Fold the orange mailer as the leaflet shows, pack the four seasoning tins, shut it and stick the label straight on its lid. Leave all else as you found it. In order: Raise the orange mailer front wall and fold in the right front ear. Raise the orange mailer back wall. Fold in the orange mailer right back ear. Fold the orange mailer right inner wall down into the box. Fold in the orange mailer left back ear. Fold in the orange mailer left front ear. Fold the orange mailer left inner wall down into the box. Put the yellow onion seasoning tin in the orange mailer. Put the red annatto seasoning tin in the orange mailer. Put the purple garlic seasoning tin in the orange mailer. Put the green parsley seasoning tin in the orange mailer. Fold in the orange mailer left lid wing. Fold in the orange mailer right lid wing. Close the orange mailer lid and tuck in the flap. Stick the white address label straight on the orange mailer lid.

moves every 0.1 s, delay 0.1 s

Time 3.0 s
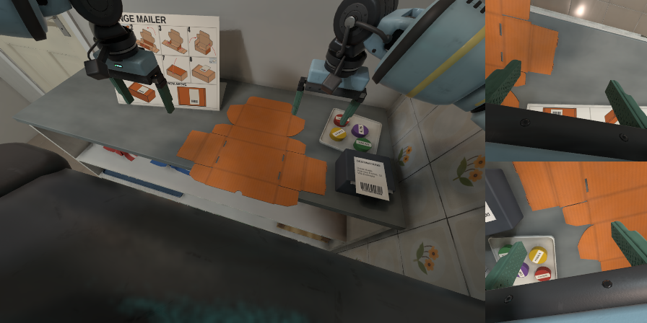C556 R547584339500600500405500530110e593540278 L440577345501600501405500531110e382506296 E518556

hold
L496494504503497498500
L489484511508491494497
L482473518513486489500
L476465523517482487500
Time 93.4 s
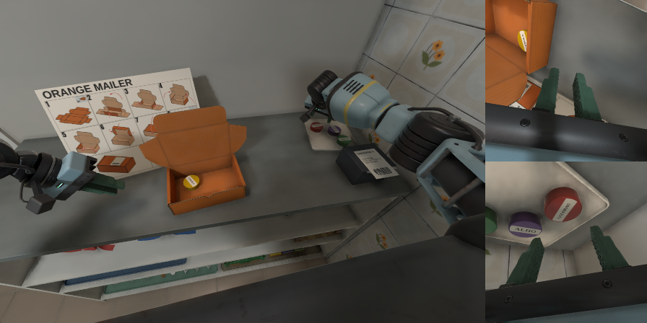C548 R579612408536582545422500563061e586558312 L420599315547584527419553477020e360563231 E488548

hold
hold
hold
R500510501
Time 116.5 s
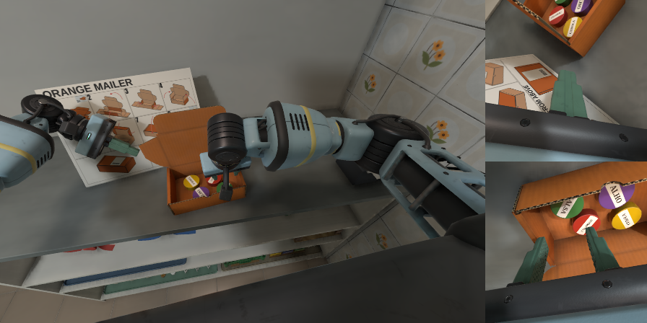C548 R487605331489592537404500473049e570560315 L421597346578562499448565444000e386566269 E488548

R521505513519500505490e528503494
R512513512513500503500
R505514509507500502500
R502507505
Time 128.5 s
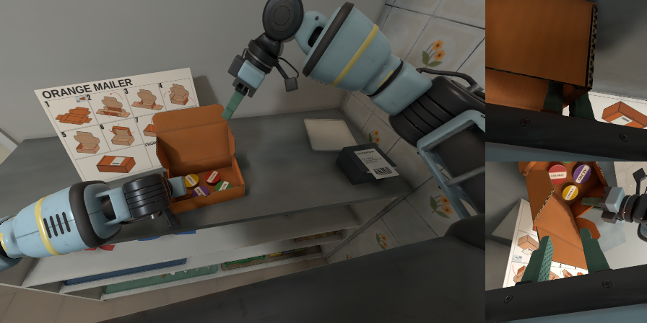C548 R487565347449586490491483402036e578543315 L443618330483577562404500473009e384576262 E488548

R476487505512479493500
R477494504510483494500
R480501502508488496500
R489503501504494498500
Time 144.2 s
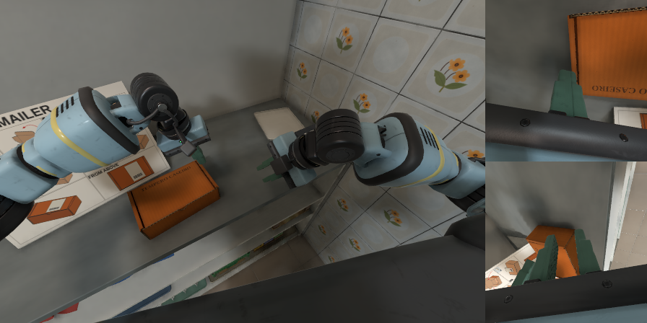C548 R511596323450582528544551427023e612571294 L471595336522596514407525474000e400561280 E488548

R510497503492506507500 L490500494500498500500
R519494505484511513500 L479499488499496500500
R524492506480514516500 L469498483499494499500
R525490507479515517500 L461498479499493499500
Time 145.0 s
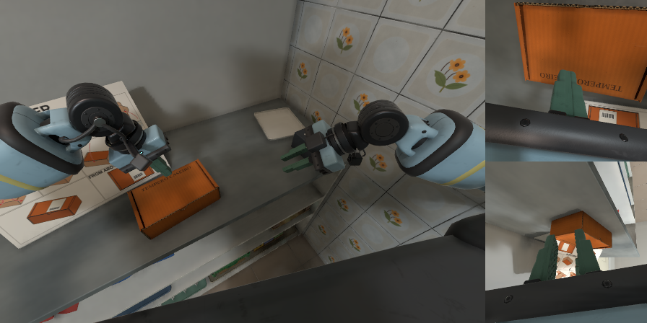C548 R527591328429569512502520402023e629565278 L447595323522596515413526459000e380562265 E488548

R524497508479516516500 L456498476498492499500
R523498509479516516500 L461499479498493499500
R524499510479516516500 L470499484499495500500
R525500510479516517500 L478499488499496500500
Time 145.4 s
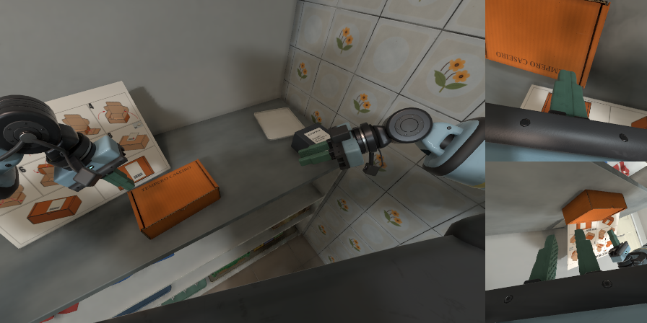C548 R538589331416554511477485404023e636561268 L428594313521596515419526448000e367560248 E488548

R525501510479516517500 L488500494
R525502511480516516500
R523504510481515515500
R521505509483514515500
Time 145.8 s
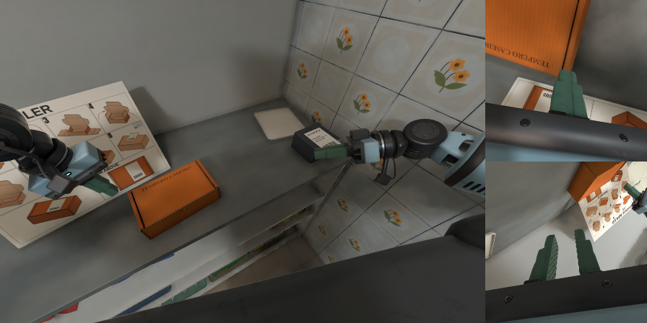C548 R550590336408534521463445425023e640555260 L422594309521597515421526445000e364559242 E488548

R516504508486512512500e503499492
R512503506490508508500e501508493
R509503504493506506500e501512491
R508503504494506506500e500512493
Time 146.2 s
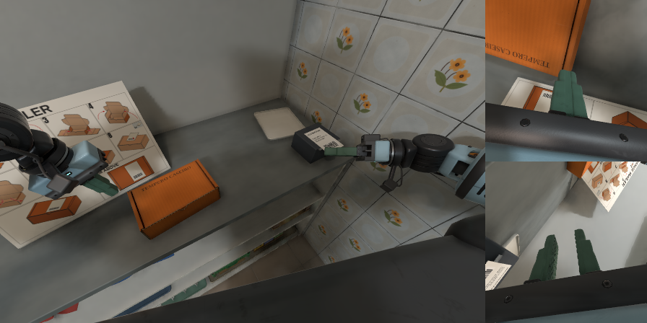C548 R556592339408525529462428442023e641556257 L422594310521597515420526445000e364559242 E488548

R508504504493506506500e500512493
R509502504493506506500e500511492
R513505506491509508500e499517488
R521509510486514513503e497528482
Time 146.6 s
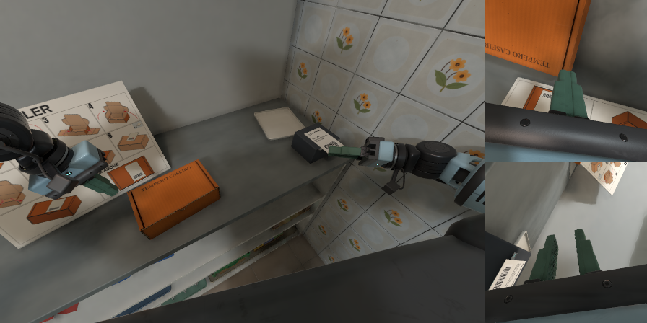C548 R561593341409520535464419453023e641560254 L422594309521597515420526445000e364559242 E488548

R527514512483517517500e494536477
R529515512483519518500e491538475
R528516513483519517500e489537477
R527519515482519517500e486536480
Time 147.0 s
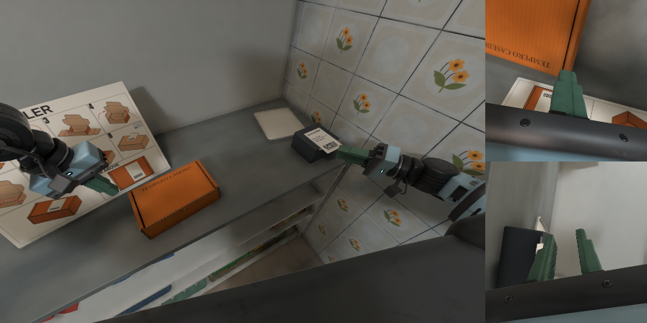C548 R573599346418509556480403486026e637579242 L422594310521597515420526445000e364559242 E488548

R519519517487515514500e484532491
R506520520492509508500e482529503
R499517516496505504500e486521507 L500501500
R498506507e494508503
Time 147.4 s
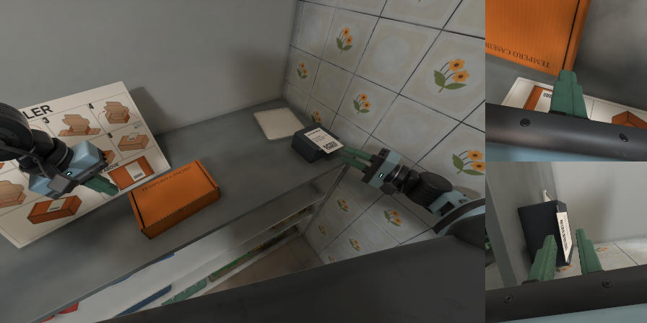C548 R579607353428507569495400505026e632589241 L422594310521597515420526445000e364559242 E488548

Re499501500
hold
hold
R498500504
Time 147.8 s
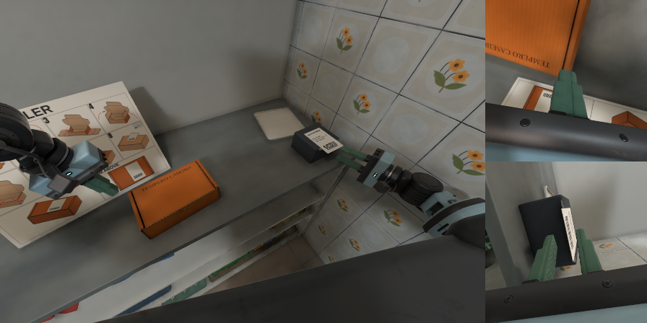C548 R579609355429506570497400506026e630591242 L422594310521597515420526445000e364559242 E488548

R494500509500501500497e494507507
R492500512e491512508
R491500512500501500500e490512509
R494500509e493507506
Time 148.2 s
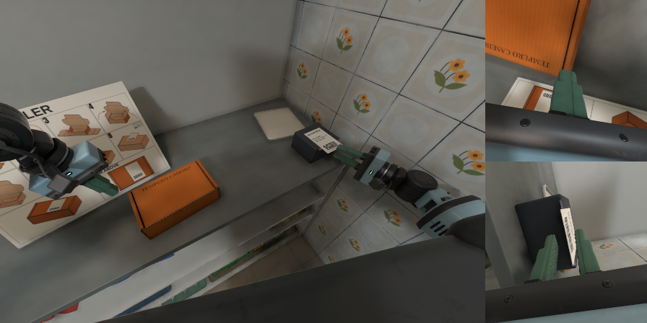C548 R577609358430506571497400506023e628594244 L422594309521597515420526445000e364559242 E488548

Re497503503
hold
R500500500500501500493
hold
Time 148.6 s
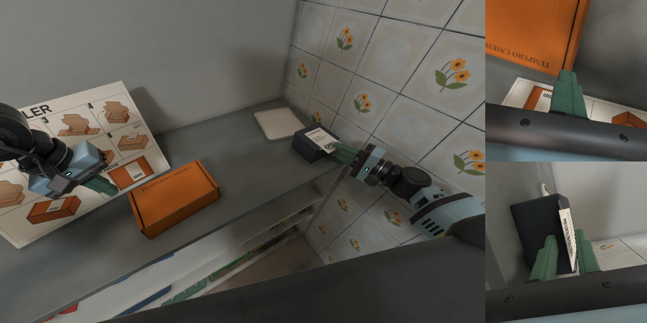C548 R575608360430506571497400506021e626596246 L422593309521597515420526445000e364559242 E488548

R500500500500500500493
hold
R500500500500500500497
hold
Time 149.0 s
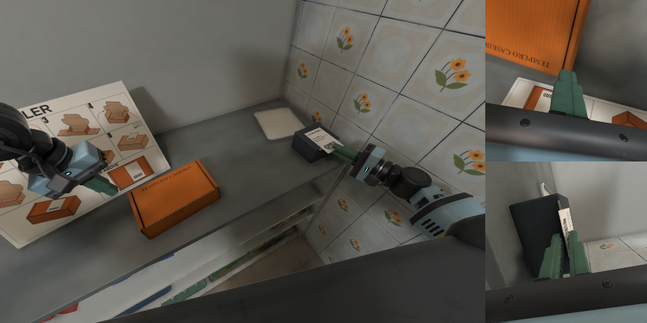C548 R575608360430506572497400506009e626596246 L422593309521597515420526445000e364559242 E488548

R500500500500500499497
R500494499500500500500
R501487497
R495478493501499500500
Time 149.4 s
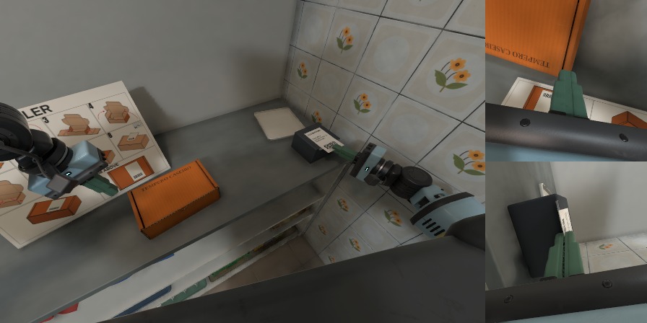C548 R575607360431506572497400506000e627594245 L422594309521597515420526445000e364559242 E488548

R486477488
R472484485501499500500
R460494483
R453499482500499501500
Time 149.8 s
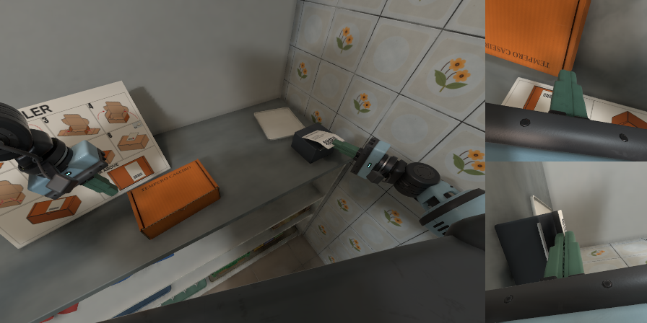C548 R569599356430505571497400505000e630591244 L422593309521597515420526445000e364559242 E488548

R452500481
R453500481501499500500
R452500481501498500500
R452500481
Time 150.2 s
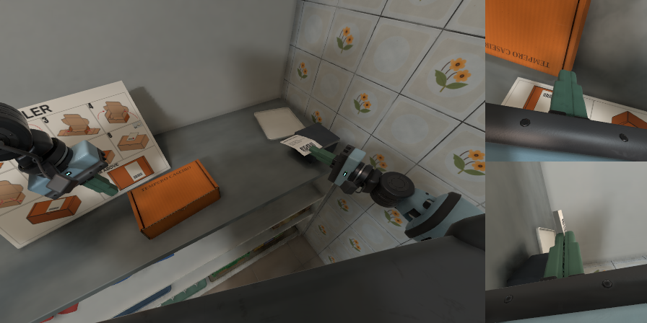C548 R548599348429504570498400504000e631589246 L422593309521597515420526445000e364559242 E488548

R452501481500499500500e497490529
R453501481500499500500e491498528
R453501481500498500500e486505527
R453502481e481512526
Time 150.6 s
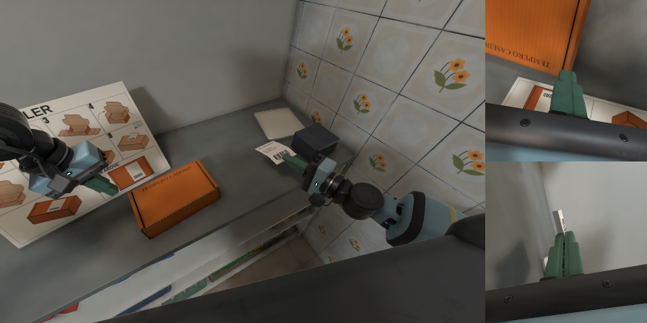C548 R526599340428504569498400503000e629587258 L422594310521597515420526445000e364559242 E488548

R453501481e476517524
R451501481499498500500e471521522
R452500481500498500500e467522519
R452501481e463523516
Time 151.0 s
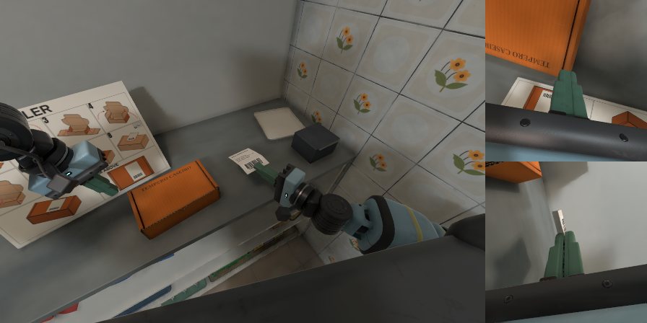C548 R502599330426504567498400503000e615597270 L422593309521597515420526445000e364559242 E488548

R452500481500499500500e460524514
R452500482500498500500e458523512
R452501481
R453500482500499500500
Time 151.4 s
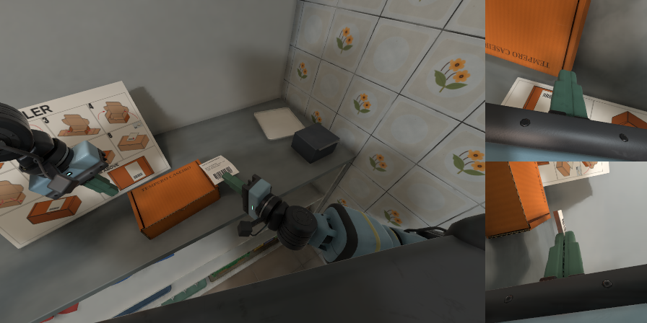C548 R483599323425503566498400503000e601605275 L422594309521597515420526445000e364559242 E488548

R455501483500499500500
R462504487500499500500
R472509494
R484509499500499500500
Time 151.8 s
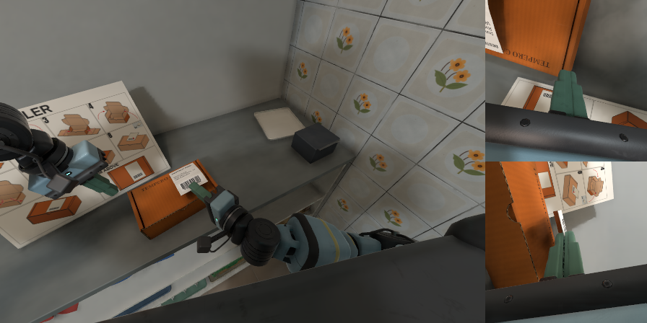C548 R462600316424503565498400503000e579613276 L422594309521597515420526445000e364559242 E488548

R494505499
hold
hold
R500501501499500499500 L501500501
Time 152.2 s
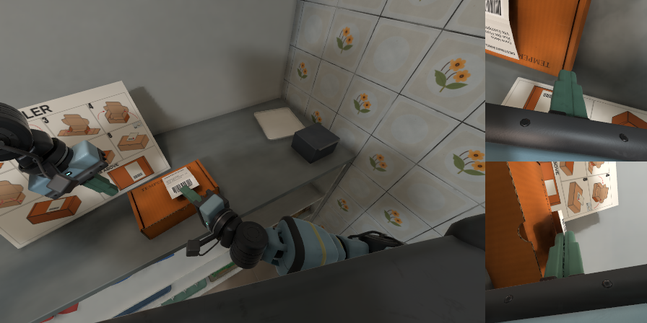C548 R459602315424503565498400503000e578614276 L422594309521597515420526445000e364559242 E488548

R499505500496500498500 L510502509
R499509499494501496500 L520505518
R499511499493501495500 L530508527
R498510499493501495500 L536509534500501500500
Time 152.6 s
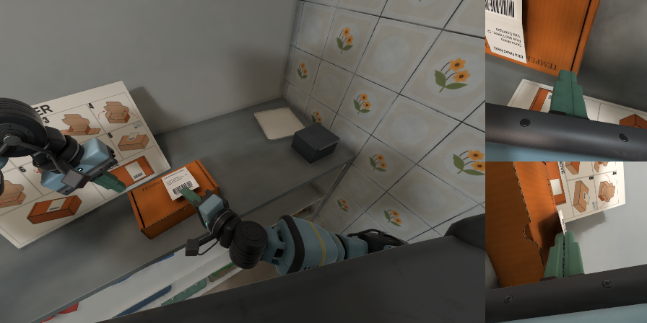C548 R459604315424509565495400508000e577613277 L426595313521597515420526445000e367560248 E488548

R499506499 L540510537
R500502499498500499500 L540510537
L534514531
L525517522
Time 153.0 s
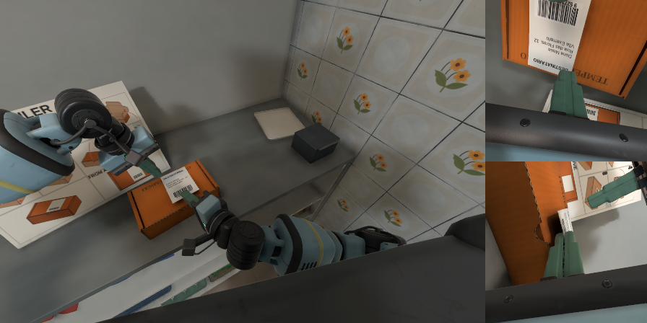C548 R459607315425517564490402515000e576612279 L445599331521597514420526446000e384564268 E488548

L513519511
L503517503
L499515500
R500500500501500500514 L500512500500501500500
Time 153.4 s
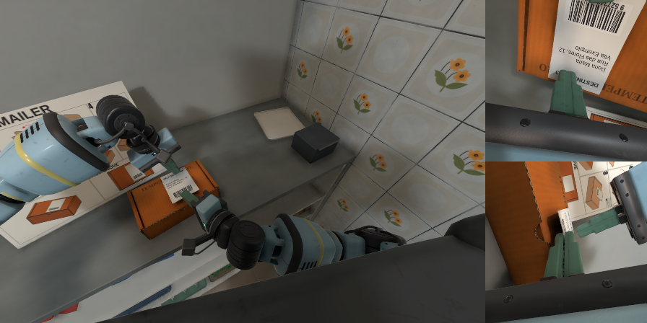C548 R459607315425517564490402515000e576612279 L450606335521597515420526446000e388567270 E488548

L500507500
hold
hold
hold
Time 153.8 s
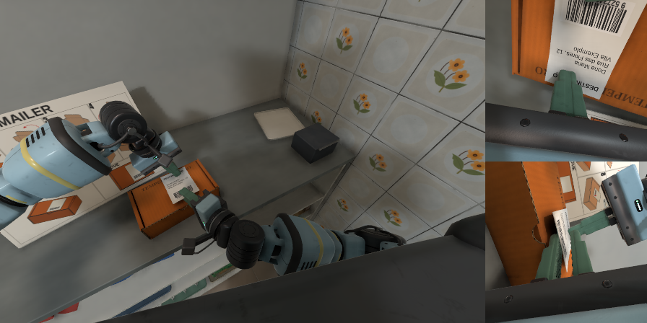C548 R458606315425516565491401513013e576612279 L450608335521597515420526447000e388568270 E488548

R503503497
R506503493
R510503486
R513503481
R512501482
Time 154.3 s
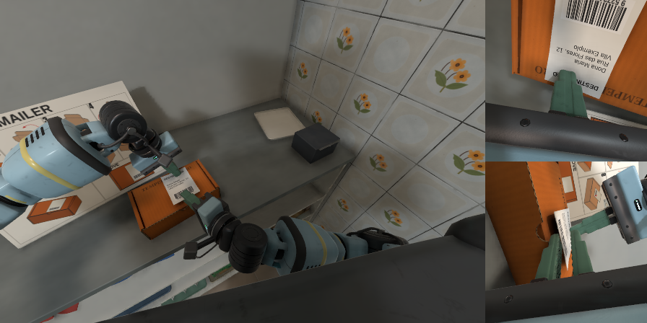C548 R461606311425516565491401513013e579613276 L450608335521597515419526447000e388568270 E488548

R512503483
R510505485
R507503490
R503502495
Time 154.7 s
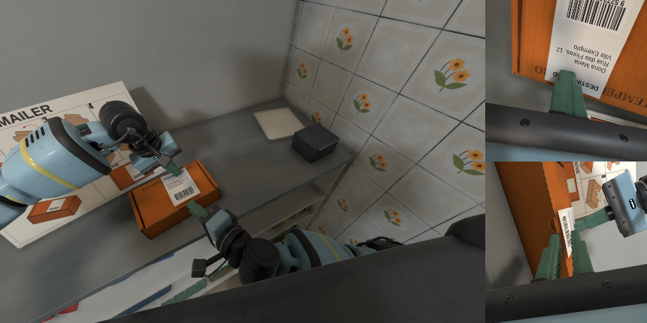C548 R465607305425516565490401514014e583615272 L450608335521597515419526447000e388568270 E488548

hold
hold
R500501501
R500501501499500500500
R501505502495500497500
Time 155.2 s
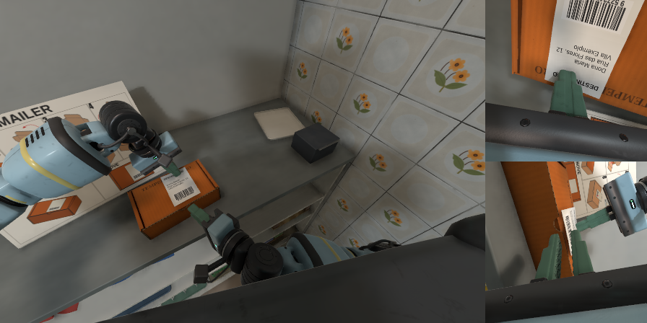C548 R466608304425517564490401514014e583615272 L450608335521597515419526447000e388568270 E488548

R502508502492500495500
R502510502491500494500
R502511503491500494500
R499513504495500496500
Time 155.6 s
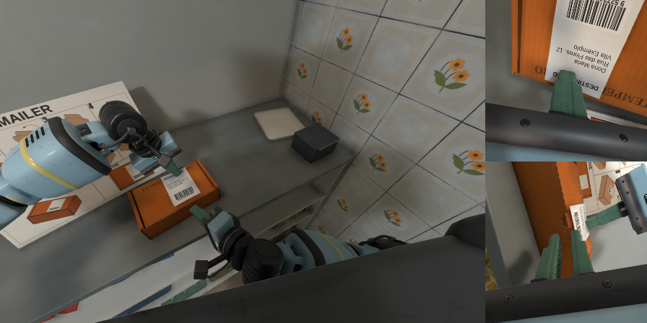C548 R467611304427527562484404524014e582613275 L450608335521597515419526447000e388568270 E488548

R497514506
R495511507
R495505509 L501505499
R496502507499500500500 L505505494
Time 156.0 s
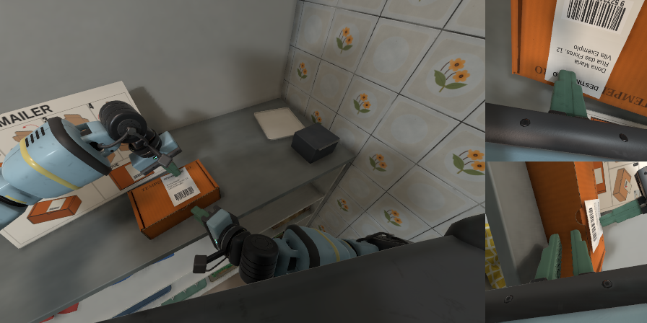C548 R466616306428533561481406528014e581613276 L450608335521597515419526447000e388568270 E488548

L510505487
L514506480
L515506479
L515505480
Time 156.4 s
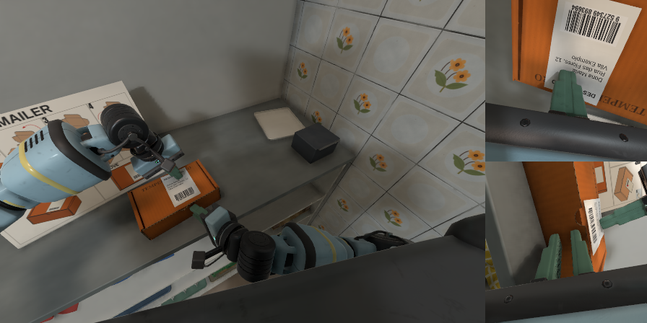C548 R465616308428533561481406529014e581613276 L452608331520597516419526447000e387569269 E488548

L515505479498500499500
L514505479
L514505480
L514505480
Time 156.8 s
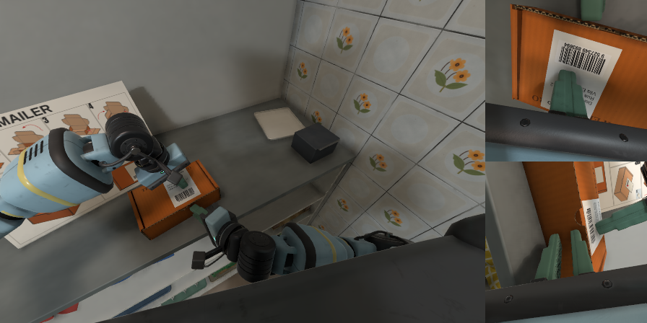C548 R465616308428533561481406529014e581613276 L458609323520597516420526446000e386570268 E488548

L513505482
L509504487498500499500
hold
hold
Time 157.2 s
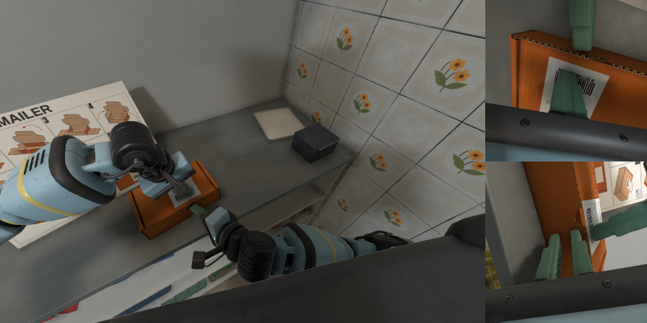C548 R465616308428533561481406529014e581613276 L462609317520597516420526446000e387571268 E488548

hold
L502492498
R501501500 L501480497499500499513
R507499495 L491470494
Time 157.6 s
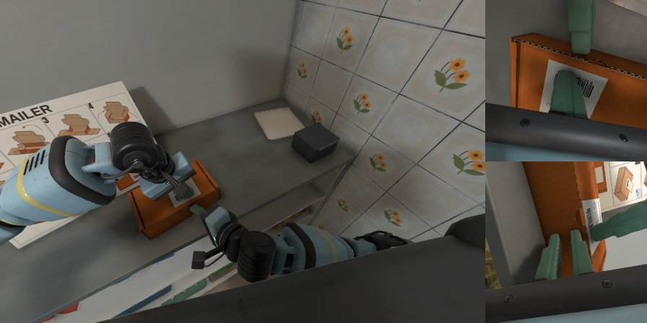C548 R465616308428533561481406528014e581613276 L462608317521597515420526446000e387571268 E488548

R514497489500500500514 L480468489499500500533e483480491
R520495487 L471471484
R524494488500500500518 L467476481500500500523
R522495491 L466480481
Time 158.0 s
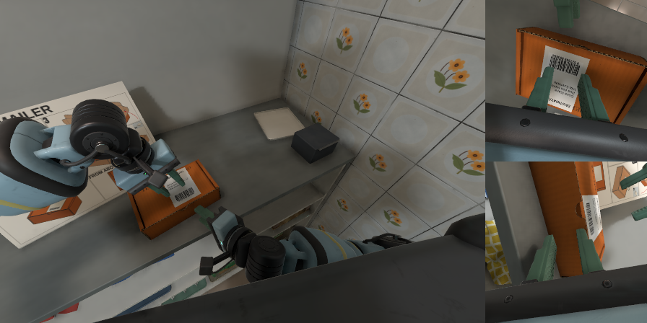C548 R471615304428533561481406528028e586612274 L454595312521597515420526446033e380564264 E488548

R518495494 L468480483499500500513
R510497497 L474484486
L481489489
L490494495
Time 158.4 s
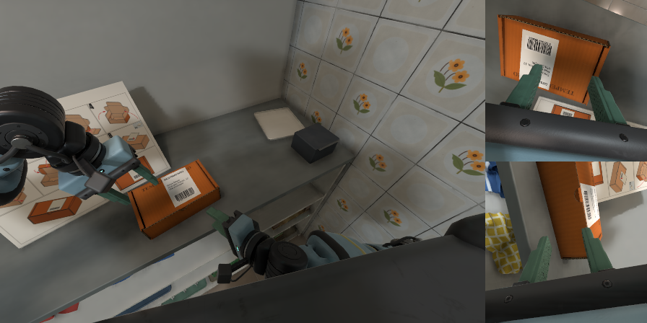C548 R478613301428533561481406528041e594610272 L441587305521597515420526446060e370559254 E488548

L497498499
hold
hold
hold
